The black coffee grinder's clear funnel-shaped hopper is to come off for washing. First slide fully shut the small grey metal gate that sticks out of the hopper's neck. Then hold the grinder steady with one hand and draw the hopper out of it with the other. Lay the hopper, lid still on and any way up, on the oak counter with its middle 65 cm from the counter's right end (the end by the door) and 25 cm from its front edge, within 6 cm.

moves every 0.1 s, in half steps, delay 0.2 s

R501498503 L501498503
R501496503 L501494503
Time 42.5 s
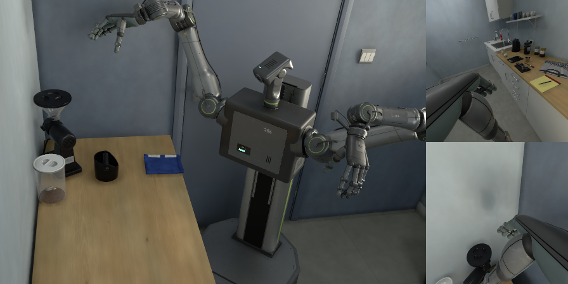C532 R408684707456578456417483553114t518487647i525624648m505625649r485625645l467623622e480680792 L623734575461592490483504598114t518513647i525376648m505376649r485375645l467377622e720704634

R501486503e500486500 L501486503e500488500
R501472503e500472500 L501472503e500476496
R501454503e500456500 L502456501e501460494
R503440502e504444498 L502442501e499440506
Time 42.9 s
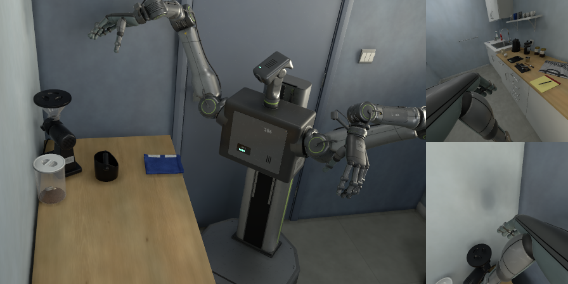C532 R408683707456578456417483553114t518487647i525624648m505625649r485625645l467623622e480680792 L623732575461592490483504598114t518513647i525376648m505376649r485375645l467377622e720703635

R503430502e508436495 L502430501e494426517
R502430504e508434495 L501428503e494424517
R501434503e505436496 L502432504e496430510
R501438503e501440498 L501438503e498438503
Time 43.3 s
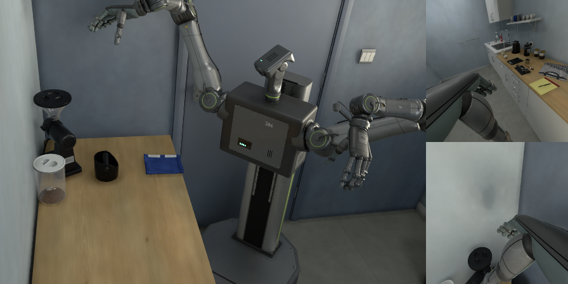C532 R408674707456578456417483553114t518487647i525624648m505625649r485625645l467623622e481672791 L623724574461592490483504598114t518513647i525376648m505376649r485375645l467377622e719695635

R502440501e500440500 L502440501e500442500
R502440501e500442500 L502440501e500442500
R501440503e500442500 L502440501e500442500
R501442503e500444500 L501442503e501444498
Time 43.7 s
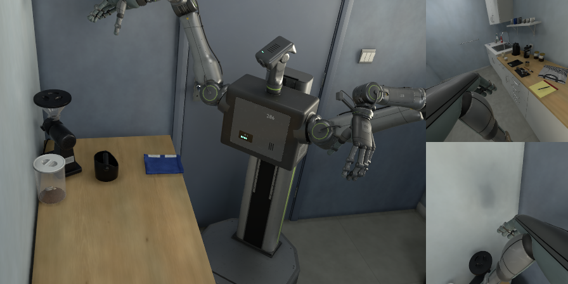C532 R408665707456578456417483553114t518487647i525624648m505625649r485625645l467623622e481662791 L623714575461592490483504598114t518513647i525376648m505376649r485375645l467377622e719685637

R501444503e497444501 L501444503e499446497
R501442503e500442500 L501442503e500442500
R501442503e500442500 L501440503e500442500
R502442504e499442502 L501442503e501442498
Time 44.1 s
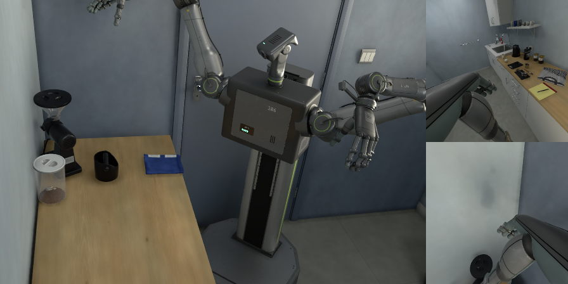C532 R408656707456578456417483553114t518487647i525624648m505625649r485625645l467623622e481653791 L623705575461592490483504598114t518513647i525376648m505376649r485375645l467377622e719676637

R502446504e495446504 L502446504e502450489
R502456504e490452505 L501456503e506464478
R501470503 L502470501e504478482
hold
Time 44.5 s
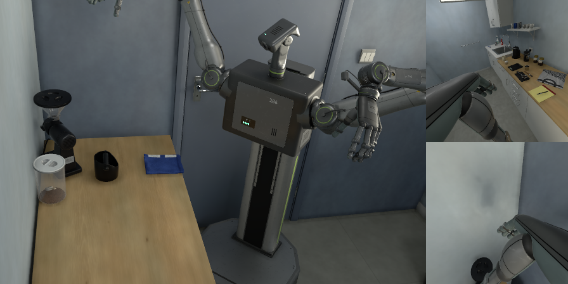C532 R408647707456578456417483553114t518487647i525624648m505625649r485625645l467623622e481644791 L623696575461592490483504598114t518513647i525376648m505376649r485375645l467377622e719667636

L501494503
hold
hold
R502498504
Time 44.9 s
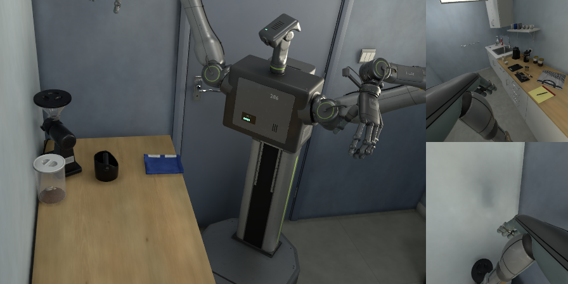C532 R408644707456578456417483553114t518487647i525624648m505625649r485625645l467623622e480640792 L623694574461592490483504598114t518513647i525376648m505376649r485375645l467377622e720664634

hold
hold
hold
Li501500500r500513501l500503501
Li502500500m501500500r500549492l502526508
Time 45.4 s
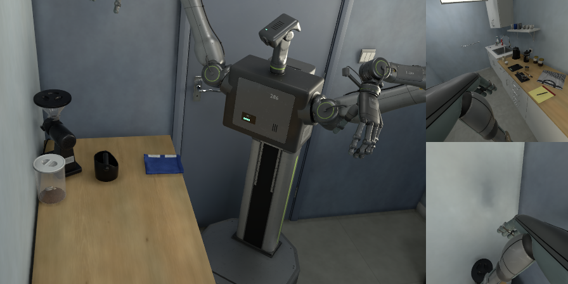C532 R408644707456578456417483553114t518487647i525624648m505625649r485625645l467623622e480640792 L623694575461592490483504598114t518513647i525376648m505376649r485375645l467377622e720664634

Li503500500m502500500r502569465l507563495
Lm502500500r503557438l509571461
Lm502500500r503525446l506544446
Ll501511459
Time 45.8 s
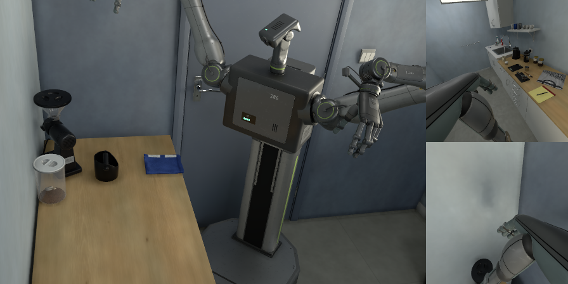C532 R408644707456578456417483553114t518487647i525624648m505625649r485625645l467623622e480640792 L623694575461592490483504598114t518513647i528376649m506376649r486440621l471428625e720664634

Ll500499485
Lr500500498
R496510500504496500500t500503501i500496501m500496500r500496500l500497501 Ll501500498
R486528492511492502500t500507501i500493501m500493500r500493500l500495503
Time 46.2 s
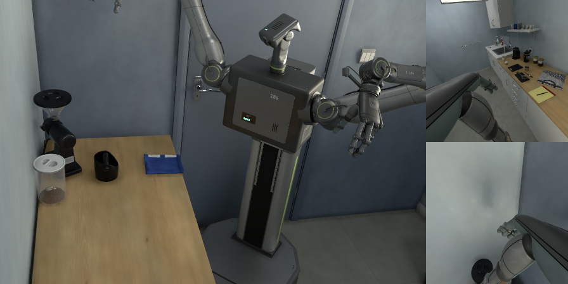C532 R408644707456578456417483553114t518487647i525624648m505625649r485625645l467623622e480640792 L623694575461592490483504598114t518513647i528376648m508376649r488452579l474455575e720664634

R471556482518484504500t500510501i500491500m500490500r500490500l500493504 Ll501500498
R457584471526478507500t500505500i500496500m500495500r500495500 Ll500499498
R448606463533474508500t500504500i500497500m500495500r500495500l500498501
R445616459537470509500t500501500i500499500m500499500l500499501
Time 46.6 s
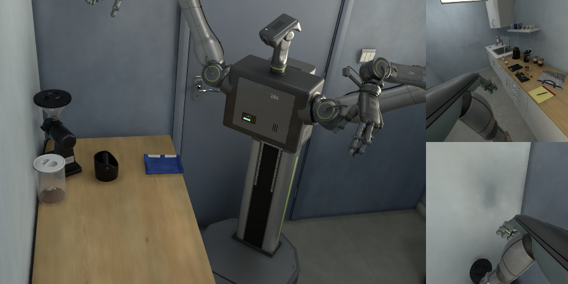C532 R405649705457580459415479548101t518496648i525615649m505616649r485616645l467617626e477642792 L624694575461592490483504598114t518513647i528376648m508376649r488452579l475455573e720664634

R448620459536468510500t500511501i500494500m500497500 L501498503
R451622461536468510500t500501500i500499500r500499500
R456624461536468510500t500503500i500499500
R457624462535468512500t500497499i500501500
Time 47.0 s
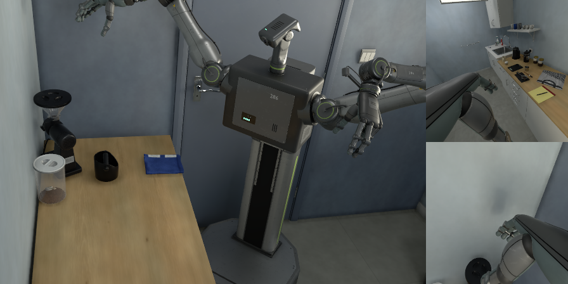C532 R396668699459586468410467528091t518503649i525611649m505613649r485613645l467614627e463651791 L623694574461592490483504598114t518513647i528376648m508376649r488452579l474454571e720664634

R460622462535468512500
R465618462533468511500e392646474
R470612461531468510500t500499500e402648465
R477602460530470509500
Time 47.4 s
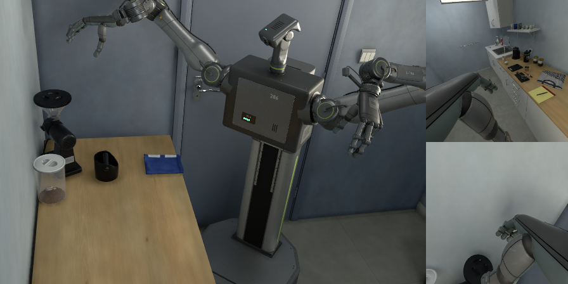C532 R389687693459588478409459505094t518500648i525611649m505612649r485613645l467614627e446668789 L623694575461592490483504598114t518513647i528376648m508376649r488452579l474454571e720664634

R481594458529472511500
R487586457527474510500
R493580454527476510500
R498576450526478507500
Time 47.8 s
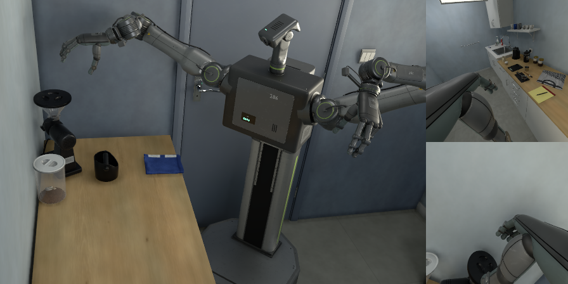C532 R385704687457589486412455483094t518500648i525612649m505612649r485613645l467614627e431691783 L623693575461592490483504598114t518513647i528376648m508376649r488452579l474454571e720664634

R502576443528480508500
R504578437529480506500
R508582430531480507500
R512588427534480506500
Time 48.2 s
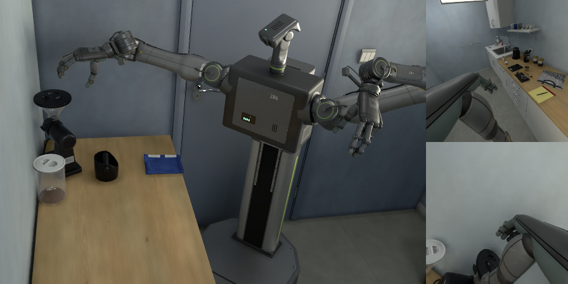C532 R384716679455589494417455466094t518500648i525612649m505612649r485613645l467614627e422715771 L623693575461592490483504598114t518513647i528376648m508376649r488452579l474454571e720664634

R514596427536480506500
R515608429541482506500
R514620436545484507500
R508628449548490506500
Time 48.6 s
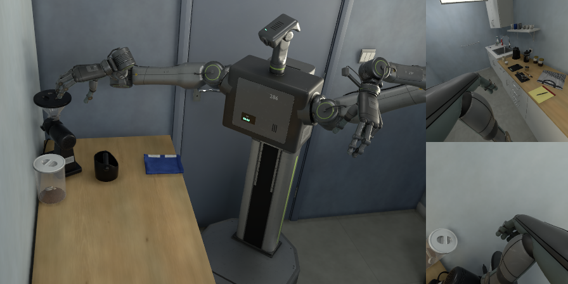C532 R385728669452588503423459451094t518500648i525612649m505612649r485613645l467614627e418740751 L623693575462592490483504598114t518513647i528376648m508376649r488452579l474454571e720664634

R500632465550494507500
R491630488550500507500
R484624507548504506500
R479606520545508507500
